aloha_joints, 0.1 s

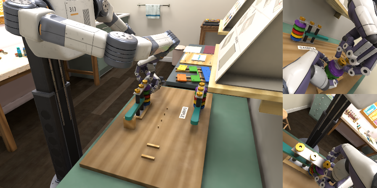R joints 75 -5 -92 73 112 -93 -103, 369 119 161, -1 1 -100, -100 -2 1, 28, tips 15 26 124, 24 69 125, 6 69 125, -10 40 66, -21 39 60. L joints 3 60 -46 108 148 -23 -34, 374 123 103, -23 -91 -34, -97 24 0, 32, tips 15 -14 124, 15 -77 126, 6 -45 63, -10 -43 56, -22 -42 51. Torso joints 798. Base. Camera 687 -747 567, -32 83 -46, 93 36 -1
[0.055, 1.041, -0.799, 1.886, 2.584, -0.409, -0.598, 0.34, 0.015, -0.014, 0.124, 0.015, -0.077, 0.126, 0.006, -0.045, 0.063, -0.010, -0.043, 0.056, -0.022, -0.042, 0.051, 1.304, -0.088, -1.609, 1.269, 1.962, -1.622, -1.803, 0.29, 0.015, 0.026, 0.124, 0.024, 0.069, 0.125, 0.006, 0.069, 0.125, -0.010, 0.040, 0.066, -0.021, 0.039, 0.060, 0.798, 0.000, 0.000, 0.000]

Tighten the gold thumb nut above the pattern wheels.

[0.053, 1.041, -0.797, 1.883, 2.586, -0.411, -0.601, 0.18, 0.014, -0.030, 0.122, 0.016, -0.062, 0.122, 0.006, -0.045, 0.063, -0.010, -0.043, 0.056, -0.021, -0.042, 0.052, 1.309, -0.093, -1.614, 1.268, 1.954, -1.623, -1.800, 0.29, 0.015, 0.026, 0.124, 0.024, 0.069, 0.125, 0.006, 0.069, 0.125, -0.010, 0.040, 0.066, -0.021, 0.039, 0.060, 0.798, 0.000, 0.000, 0.000]
